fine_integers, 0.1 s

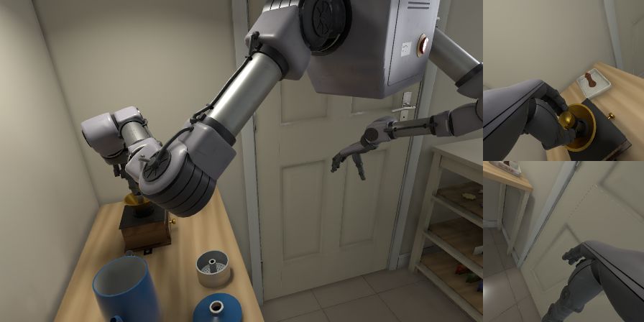R 147 -263 850, 0 0 -100, 100 0 0, 96, tips 15 -12 123, 26 105 124, 5 106 125, -16 106 122, -40 102 103. L 456 425 983, -1 1 -100, -81 58 2, 34, tips 15 -22 124, 23 -71 125, 5 -71 125, -11 -40 66, -27 -37 59. Base. Camera -295 678 1360, 68 -61 -41, -69 -72 -7
14664,-26271,85025,-22205,-22210,-4,9600,1501,-1205,12306,2592,10542,12444,500,10633,12532,-1610,10618,12174,-3972,10202,10318,45623,42547,98338,14302,-27905,-265,3364,1546,-2232,12420,2265,-7116,12526,500,-7077,12522,-1132,-4020,6574,-2699,-3733,5917,0,0,0

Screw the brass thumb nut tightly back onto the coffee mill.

14665,-26299,85032,-22213,-22216,1,9600,1499,-1201,12307,2591,10539,12445,500,10631,12533,-1610,10615,12175,-3972,10200,10320,45659,42405,98338,20161,-24122,-180,3393,1538,-2244,12420,2235,-7125,12503,500,-7063,12521,-1147,-4042,6549,-2704,-3731,5927,1,-5,-3
